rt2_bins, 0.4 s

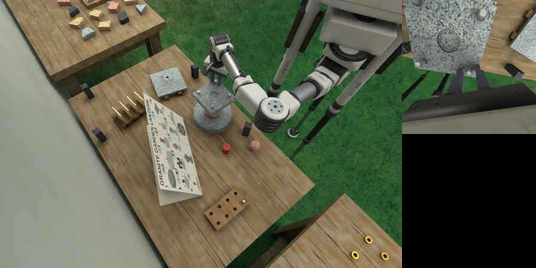R 313 -434 201, 0 -1 -100, -8 -100 1, 27. Base. Camera 1000 -212 1042, -42 -18 -89, -40 92 0

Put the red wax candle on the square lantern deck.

0 129 128 136 128 128 128 106 128 128 128
